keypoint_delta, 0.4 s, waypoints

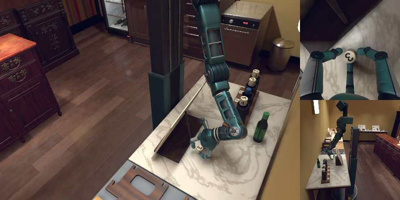R 183 915 712, -26 93 25, 93 31 -20, 44, tips 0 -31 152, 26 15 152, -26 15 151. Base. Camera 946, -4 64 77, 100 7 0

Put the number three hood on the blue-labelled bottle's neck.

R500502501504501498495498499t500503501i498499501m502499501 B500500500
